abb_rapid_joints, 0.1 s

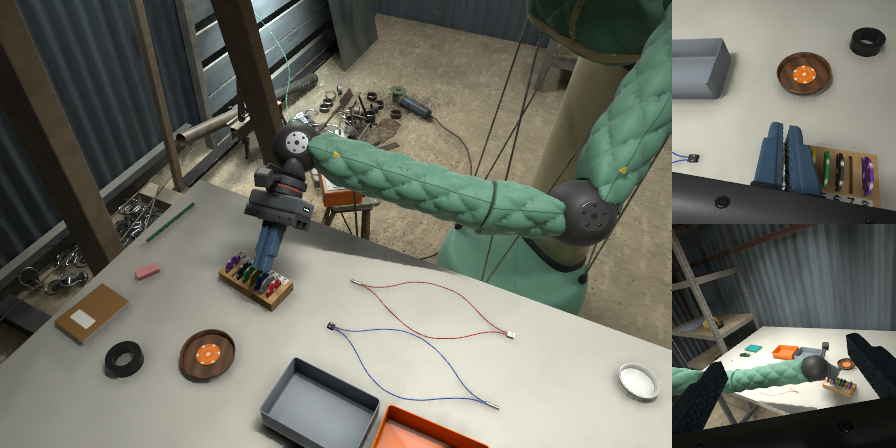R joints 40 47 -24 118 -69 48 -34, 725 -153 498, 25 97 -7, 97 -25 -1, 110. L joints 40 22 -40 83 -10 -91 -124, 963 286 93, 53 58 -62, 55 -79 -26, 5. Torso joints 771. Camera 1058 829 735, -27 -65 -71, -93 38 1
T_ROB_R: MoveAbsJ [39.9,46.7,-23.9,118.1,-68.6,47.5,-33.8], vmax, fine, tool0;
T_ROB_R: g_MoveTo 110.0;
T_ROB_L: MoveAbsJ [40.4,22.2,-40.4,82.8,-10.0,-90.9,-124.2], vmax, fine, tool0;
T_ROB_L: g_MoveTo 4.5;
Set_torso [770.8];

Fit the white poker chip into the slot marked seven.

T_ROB_L: MoveAbsJ [40.7,22.5,-44.5,82.1,-13.1,-92.6,-126.9], vmax, fine, tool0;
T_ROB_L: g_MoveTo 7.3;
